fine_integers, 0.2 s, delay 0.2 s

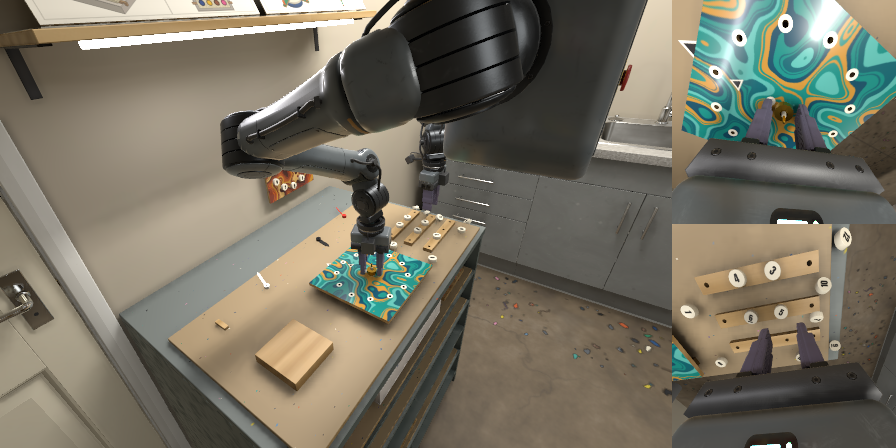R 282 -343 104, 0 0 -100, 1 -100 0, 36. L 292 -3 64, 0 0 -100, -93 -36 0, 34. Base. Camera -86 584 633, 55 -66 -52, -79 -61 -7
28199,-34260,10435,31400,126,8,3602,29184,-299,6389,25830,-17815,-23,3376,0,0,0

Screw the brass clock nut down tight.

28209,-34260,10431,31399,126,10,3602,29159,-290,6288,30981,-4973,-3,3376,2,9,0
